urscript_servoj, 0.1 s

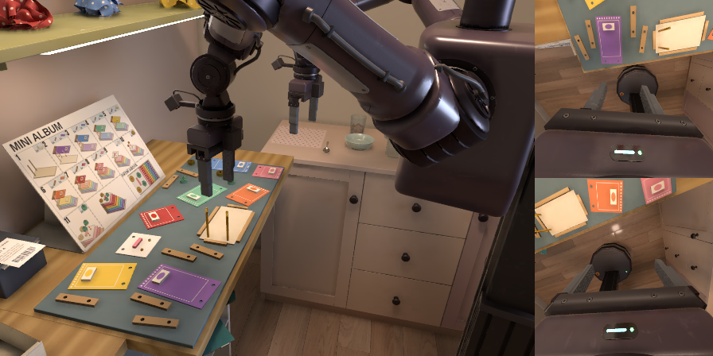R joints 133 42 -126 116 -72 25 -23, 438 -198 251, 0 0 -100, 0 -100 0, 110. L joints 138 41 -133 117 -67 27 -21, 435 202 253, 0 0 -100, 0 -100 0, 60. Torso joints 790. Base. Camera 25 762 615, 42 -78 -46, -88 -48 2
servoj([2.3202, 0.7378, -2.2057, 2.0188, -1.2590, 0.4403, -0.3937]) # right
rq_move(0) # right
servoj([2.4157, 0.7093, -2.3170, 2.0500, -1.1729, 0.4701, -0.3693]) # left
rq_move(115) # left
set_torso([0.790])
set_base([0.000, 0.000, 0.0000])

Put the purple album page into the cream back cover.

servoj([2.3187, 0.7369, -2.2065, 2.0160, -1.2584, 0.4406, -0.3955]) # right
servoj([2.4142, 0.7073, -2.3170, 2.0473, -1.1724, 0.4706, -0.3700]) # left
set_base([0.002, -0.001, 0.0028])
